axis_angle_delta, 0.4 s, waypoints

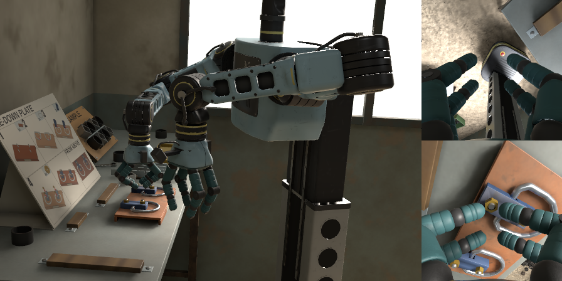R 360 -157 34, 0 0 -100, -99 -13 0, 13, tips 19 -14 109, 19 15 109, -19 14 109, -19 -14 109. L 340 336 171, -1 1 -100, 47 -88 -1, 33, tips 19 25 131, 19 -25 131, -19 -25 131, -19 25 131. Base. Camera 591 1291 546, -28 -93 -24, -96 28 4

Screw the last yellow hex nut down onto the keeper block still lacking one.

right position: 0.0 0.0 0.0; rotation: -0.06 0.07 1.00 1.4; gripper: 1.1; thumb: 0.0 0.3 0.0; index: 0.0 -0.2 0.0; middle: 0.0 -0.2 0.0; ring: 0.0 0.2 0.0
left position: 0.0 0.0 0.0; gripper: 3.3; thumb: 0.0 0.0 0.0; index: 0.0 0.0 0.0; middle: 0.0 -0.1 0.0; ring: 0.0 0.0 0.0
base: 0.0 0.0 0.0
